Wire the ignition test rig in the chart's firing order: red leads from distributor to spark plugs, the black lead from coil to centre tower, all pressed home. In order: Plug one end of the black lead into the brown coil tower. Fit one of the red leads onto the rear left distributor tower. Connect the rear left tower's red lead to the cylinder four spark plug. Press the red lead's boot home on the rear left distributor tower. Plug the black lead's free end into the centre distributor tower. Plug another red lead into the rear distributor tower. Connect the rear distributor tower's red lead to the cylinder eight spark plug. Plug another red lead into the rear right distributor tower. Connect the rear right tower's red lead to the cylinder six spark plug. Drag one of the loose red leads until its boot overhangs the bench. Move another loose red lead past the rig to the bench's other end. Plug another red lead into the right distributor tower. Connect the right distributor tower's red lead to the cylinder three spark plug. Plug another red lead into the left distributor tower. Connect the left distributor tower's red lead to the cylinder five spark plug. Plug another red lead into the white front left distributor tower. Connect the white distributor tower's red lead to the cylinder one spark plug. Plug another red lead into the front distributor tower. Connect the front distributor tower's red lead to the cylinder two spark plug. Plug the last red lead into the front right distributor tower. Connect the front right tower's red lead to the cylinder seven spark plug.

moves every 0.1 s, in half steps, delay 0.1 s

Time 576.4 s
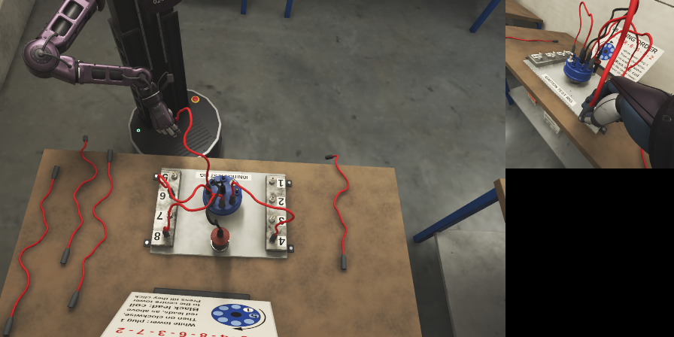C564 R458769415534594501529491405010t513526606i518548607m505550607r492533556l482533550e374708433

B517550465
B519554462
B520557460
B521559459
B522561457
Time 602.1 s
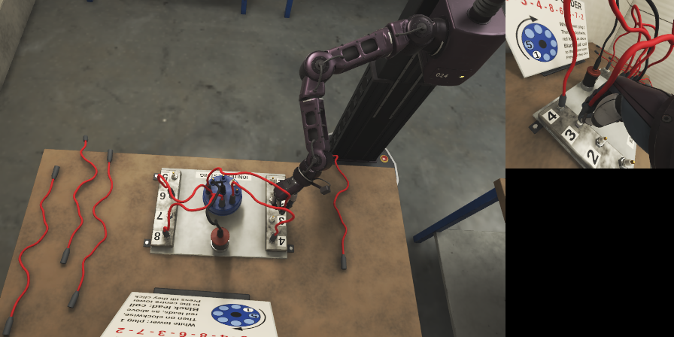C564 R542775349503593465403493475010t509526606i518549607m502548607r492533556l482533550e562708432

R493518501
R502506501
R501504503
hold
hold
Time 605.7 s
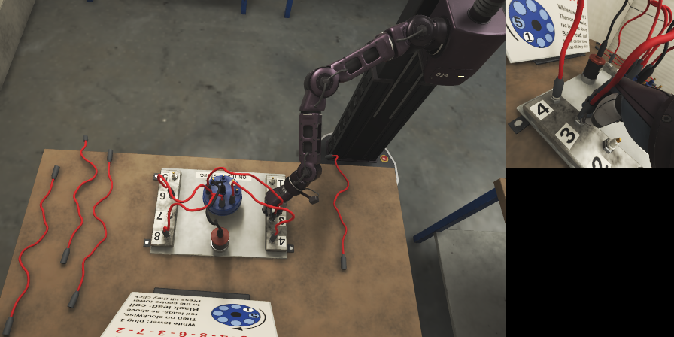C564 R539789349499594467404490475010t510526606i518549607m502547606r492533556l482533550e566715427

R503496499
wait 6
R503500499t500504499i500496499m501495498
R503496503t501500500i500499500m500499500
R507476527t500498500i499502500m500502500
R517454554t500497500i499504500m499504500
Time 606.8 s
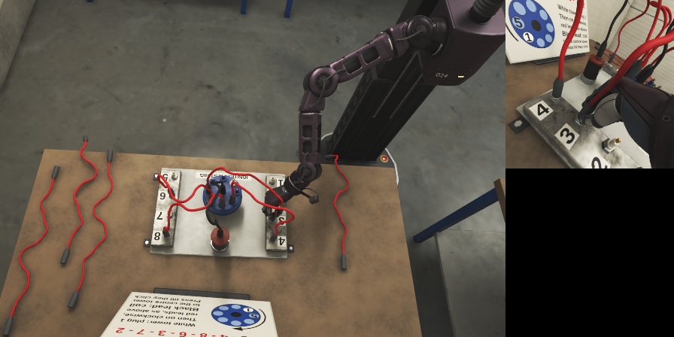C564 R539789349499594467404490475013t510524606i518550608m502548607r492533556l482533550e566715427

R540444566t500492499i499509498m500510499
R563450559t502490499i500511496m501514499
R566464543t502494499i502510498m502511499
R557474530t502498499i502504499m502505499
R536484518m502501500
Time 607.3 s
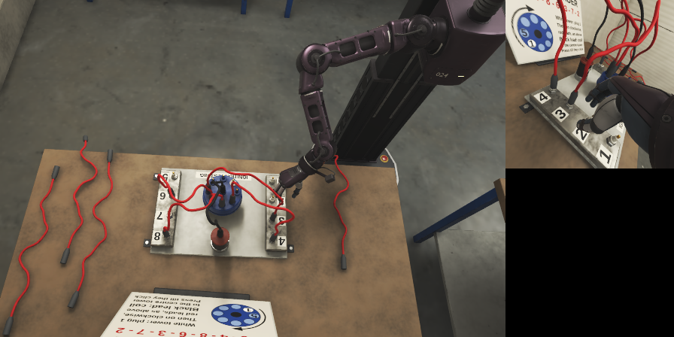C564 R551777363498594466404489475035t511515605i519564605m504562605r492533556l482533550e559706441

R519492511i501498500
R506498505t501500500
R502502501
hold
hold
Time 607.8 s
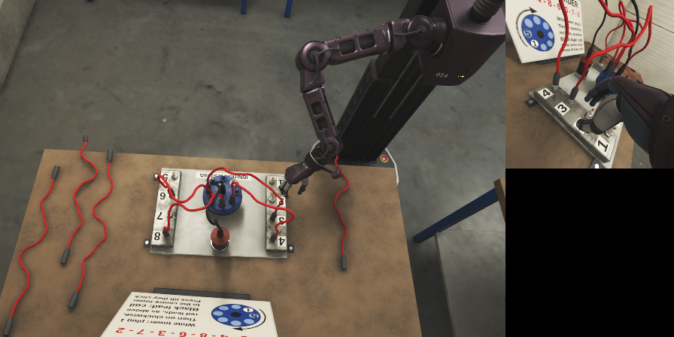C564 R553776364499594466404490475034t512516604i520562605m505562605r492533556l482533550e558706442

hold
R502486521
R503472543
R502458563
R503452572503496499500
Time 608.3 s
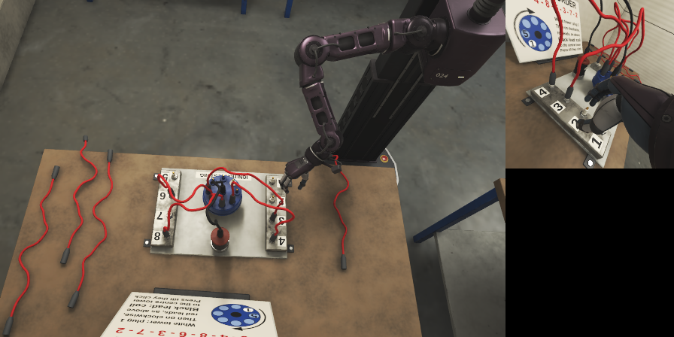C564 R553773369499594466404490475034t513516604i520562605m505562605r492533556l482533550e557704445

R503446580504492500500
R503442585504490500500
R504442588504490500500e504452598
R503446580505492498500e512458595
R504464554e511474569
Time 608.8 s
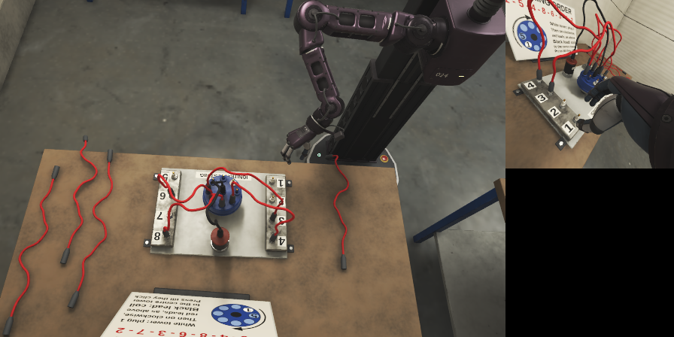C564 R553759389500595469405490469034t513516604i520562605m505562605r492533556l482533550e556692466

hold
R502498501500498500500
hold
hold
hold
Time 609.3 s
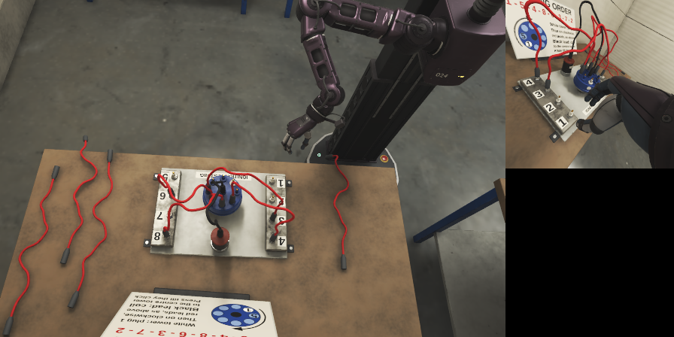C564 R553756394502595470406491467034t513516604i520562605m505562605r492533556l482533550e557688475

B500499500
B500495499
B499489497
B498483495
B498477494
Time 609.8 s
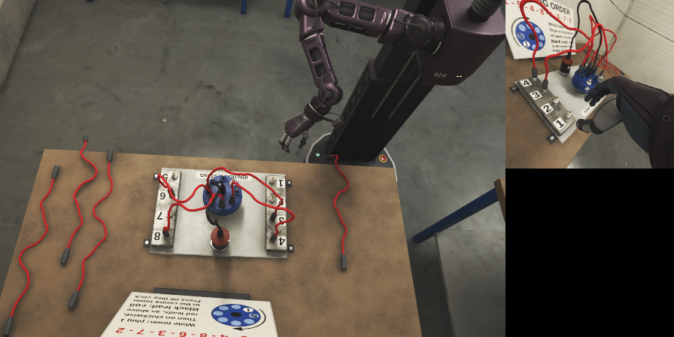C564 R550756395501595470406491467034t513516604i520562605m505562605r492533556l482533550e555688475

B498472493
B497467491
B497462490
B496457489
B496453487
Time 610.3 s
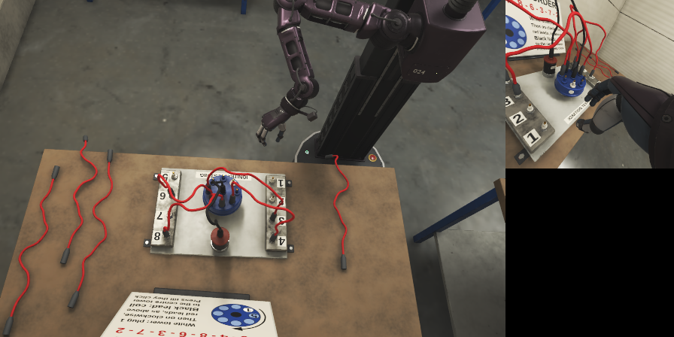C564 R531756401500595470405491470034t513516604i520562605m505562605r492533556l482533550e539688480

B495450486
B495446485
B495444485
B495441484
B494439484
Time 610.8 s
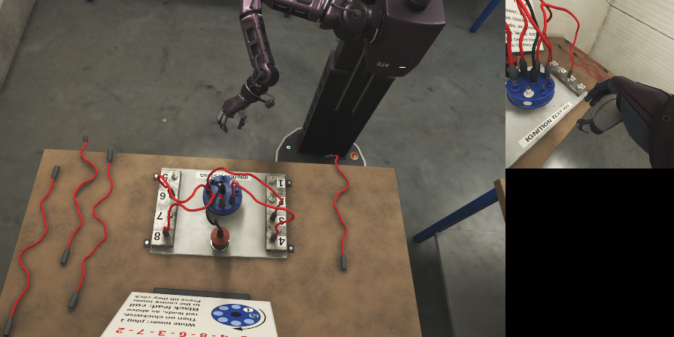C564 R499756412499595470403491476034t513516604i520562605m505562605r492533556l482533550e513688490

B494439484
B494438483
B494438483
B494439484
B494440484
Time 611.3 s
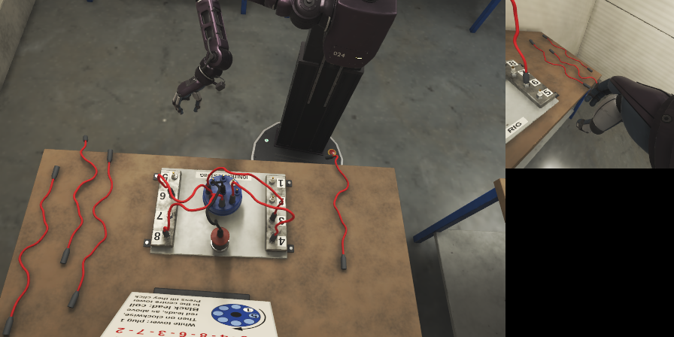C564 R459756429497595470402491482034t513516604i520562605m505562605r492533556l482533550e475688507

B495440484
B495444485
B495446485
B495450486
B496453487
